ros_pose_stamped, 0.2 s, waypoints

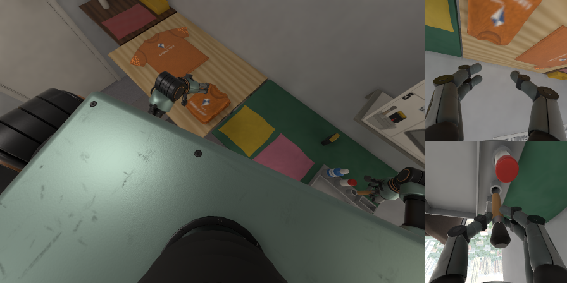R 395 -646 129, -3 -35 -94, 100 -9 0, 10, tips 0 -13 145, 12 14 146, -12 14 146. L 485 277 275, 71 0 -71, 0 100 0, 50, tips 0 34 146, 12 -33 147, -12 -33 147. Base. Camera 99 21 817, 28 14 -95, 43 -90 0
right_pose: {position: {x: 0.3952, y: -0.6460, z: 0.1289}, orientation: {x: 0.725, y: 0.665, z: -0.132, w: 0.121}}
right_gripper: {position: 0.0102}
right_thumb: {thumb_x: 0.0000, thumb_y: -0.0132, thumb_z: 0.1453}
right_index: {index_x: 0.0115, index_y: 0.0139, index_z: 0.1463}
right_middle: {middle_x: -0.0115, middle_y: 0.0144, middle_z: 0.1462}
left_pose: {position: {x: 0.4853, y: 0.2771, z: 0.2754}, orientation: {x: 0.000, y: 0.924, z: 0.000, w: 0.383}}
left_gripper: {position: 0.0497}
left_thumb: {thumb_x: 0.0000, thumb_y: 0.0341, thumb_z: 0.1457}
left_index: {index_x: 0.0115, index_y: -0.0327, index_z: 0.1468}
left_middle: {middle_x: -0.0115, middle_y: -0.0327, middle_z: 0.1468}
base: {forward: 0.0000, left: 0.0000, turn_left: 0.000}

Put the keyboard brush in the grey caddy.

right_pose: {position: {x: 0.3948, y: -0.6450, z: 0.1234}, orientation: {x: 0.729, y: 0.665, z: -0.113, w: 0.118}}
right_gripper: {position: 0.0000}
right_thumb: {thumb_x: 0.0000, thumb_y: -0.0002, thumb_z: 0.1397}
right_index: {index_x: 0.0115, index_y: 0.0047, index_z: 0.1428}
right_middle: {middle_x: -0.0115, middle_y: 0.0043, middle_z: 0.1425}
left_pose: {position: {x: 0.4855, y: 0.2771, z: 0.2753}, orientation: {x: 0.000, y: 0.924, z: -0.001, w: 0.383}}
left_thumb: {thumb_x: 0.0000, thumb_y: 0.0338, thumb_z: 0.1458}
left_index: {index_x: 0.0115, index_y: -0.0331, index_z: 0.1468}
left_middle: {middle_x: -0.0115, middle_y: -0.0331, middle_z: 0.1468}
